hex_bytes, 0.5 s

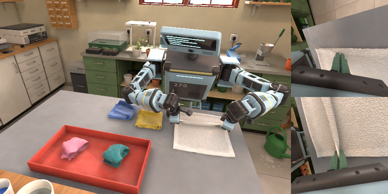R 203 650 839, 30 87 39, -15 44 -88, 3. L 462 644 784, 11 88 46, -54 44 -72, 3. Base. Camera 1476, 1 50 86, 100 -2 0

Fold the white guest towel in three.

800800800800800800FD98C685D79A8057FE68CFFF800800800
